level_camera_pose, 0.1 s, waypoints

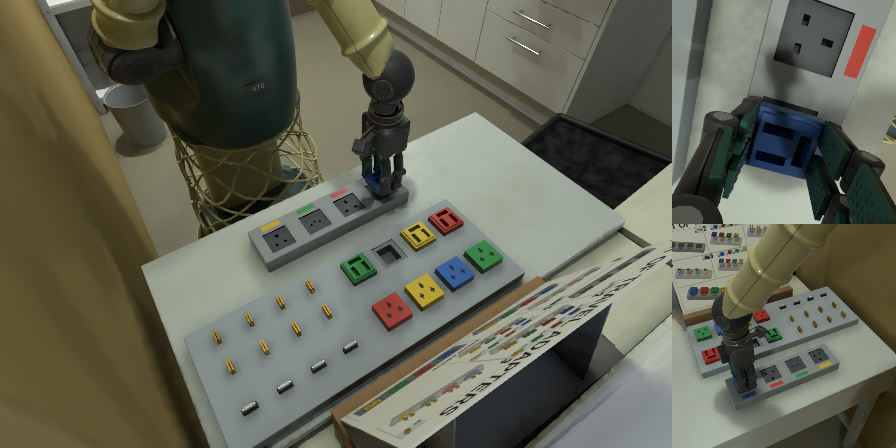R 70 630 641, -1 100 1, -52 -1 85, 50. Camera 705, -3 77 63, 100 4 0
R517657410499600501448499585050

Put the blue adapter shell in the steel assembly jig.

R517660410500600500447500585040
